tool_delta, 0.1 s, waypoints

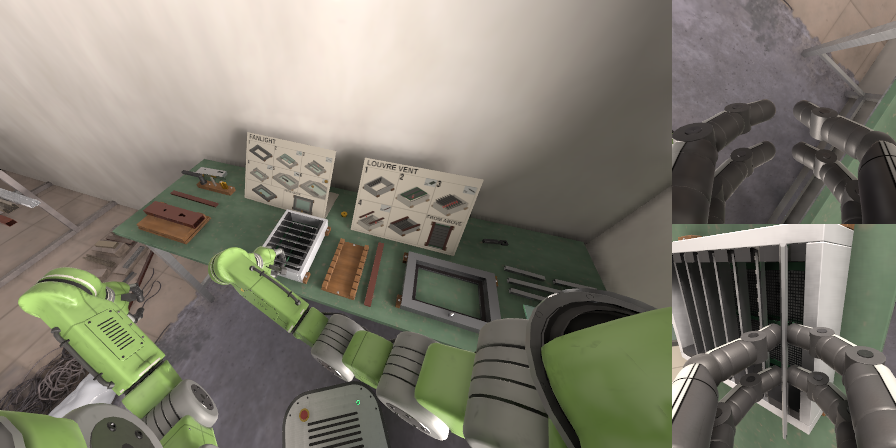R -200 668 409, 19 81 55, -24 59 -77, 0, tips 19 -7 146, 18 8 146, -18 8 146, -18 -8 146. L -564 619 232, -30 92 25, -27 -34 90, 13, tips 18 14 147, 18 -14 147, -18 -14 146, -18 15 146. Base. Camera 748, 0 76 65, 100 0 0

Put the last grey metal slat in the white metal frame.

R500499499500499499500t500499500i500501500m500501500r500499500 L500500500500500500499t500499499i500500500r500500500 B500500500
